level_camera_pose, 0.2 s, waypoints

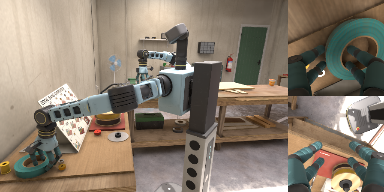R -7 250 1283, 0 100 0, 51 0 -86, 50, tips 19 -33 131, 19 33 131, -19 32 131, -19 -33 131. L -405 460 624, -20 98 5, -95 -20 23, 41, tips 19 28 131, 19 -28 131, -19 -28 131, -19 28 131. Base. Camera 1322, 0 26 97, 100 -2 0
R498563571500600500551500414050t500500500i500500500m500500500r500500500 L399615406480598505405480523041t500500500i500500500m500500500r500500500 B500500500

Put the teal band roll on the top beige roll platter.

Rm500499500 L399616406480598505405479523041t500501500
